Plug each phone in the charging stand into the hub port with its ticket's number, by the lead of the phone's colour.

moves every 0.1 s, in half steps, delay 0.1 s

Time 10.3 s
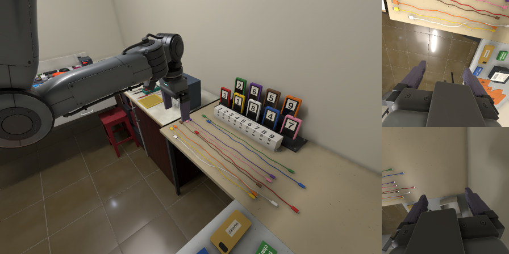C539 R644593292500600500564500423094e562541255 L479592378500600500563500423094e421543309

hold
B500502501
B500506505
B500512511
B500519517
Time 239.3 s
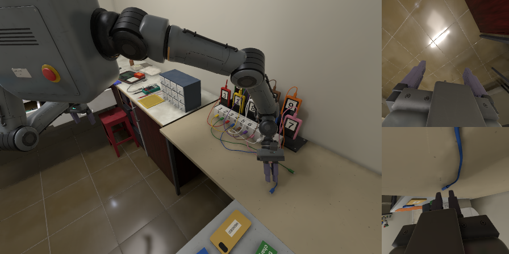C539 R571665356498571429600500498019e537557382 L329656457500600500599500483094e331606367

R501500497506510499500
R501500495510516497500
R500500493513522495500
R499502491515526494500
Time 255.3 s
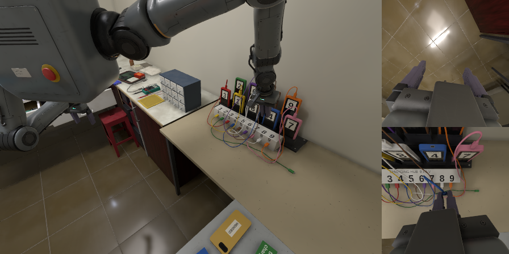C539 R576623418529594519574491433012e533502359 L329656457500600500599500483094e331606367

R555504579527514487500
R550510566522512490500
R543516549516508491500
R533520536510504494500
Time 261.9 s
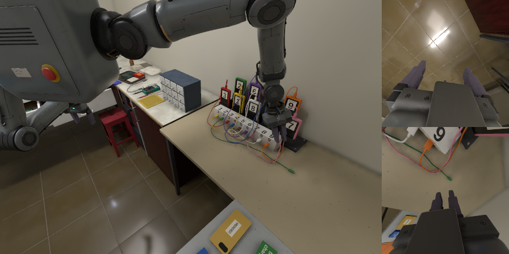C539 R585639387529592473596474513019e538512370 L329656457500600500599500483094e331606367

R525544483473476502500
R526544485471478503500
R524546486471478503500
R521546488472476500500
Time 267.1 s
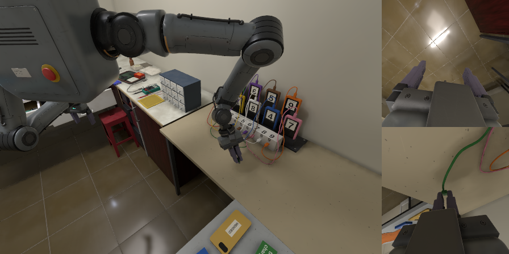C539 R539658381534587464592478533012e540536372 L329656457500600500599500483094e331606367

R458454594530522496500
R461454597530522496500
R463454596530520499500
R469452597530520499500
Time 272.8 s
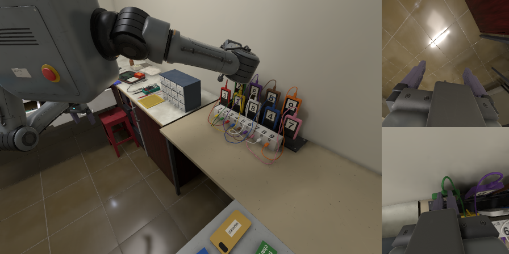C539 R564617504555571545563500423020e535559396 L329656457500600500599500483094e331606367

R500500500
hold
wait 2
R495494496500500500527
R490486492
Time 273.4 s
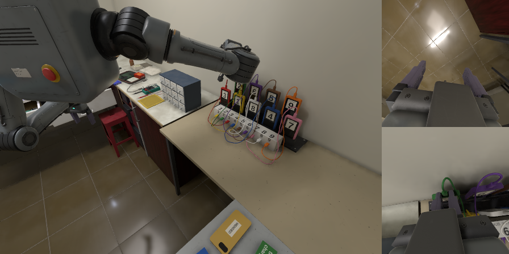C539 R564617504555570545563500423019e535559396 L329656457500600500599500483094e331606367

R482472485
R473462477
R463452468
R456450461
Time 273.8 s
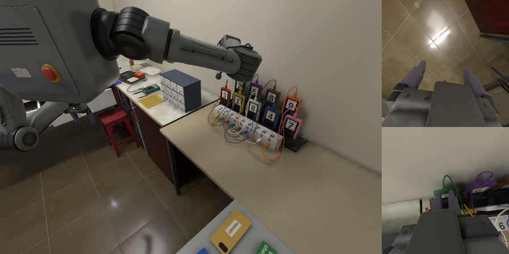C539 R560611501555570545563500423019e536557394 L329656457500600500599500483094e331606367

R457456462
R463466468
R473478477
R485488486
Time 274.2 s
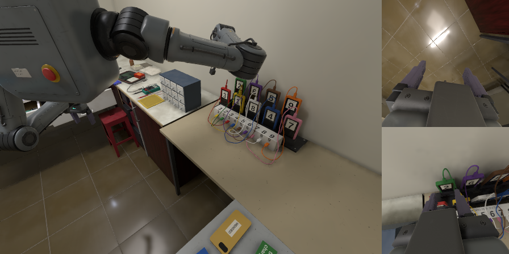C539 R551601493555570545563500423046e537553391 L329656457500600500599500483094e331606367

R493494492
hold
hold
hold
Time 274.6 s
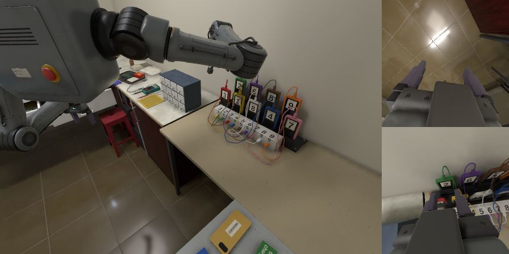C539 R549600491555570545563500423046e537553391 L329656457500600500599500483094e331606367

hold
hold
hold
hold
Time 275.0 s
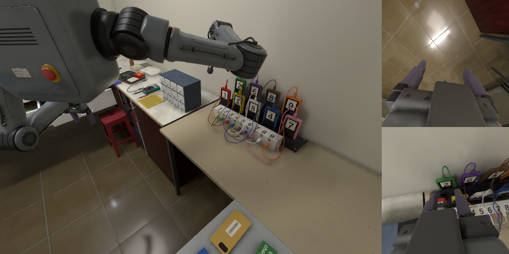C539 R549600491555570545563500423046e537553391 L329656457500600500599500483094e331606367

hold
hold
hold
hold
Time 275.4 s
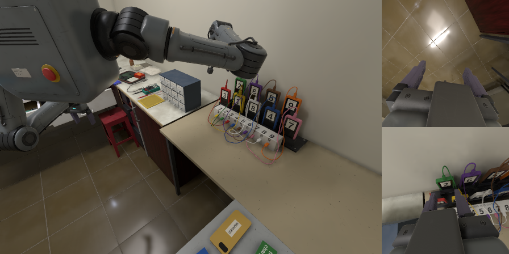C539 R549600491555570545563500423046e537553391 L329656457500600500599500483094e331606367

done
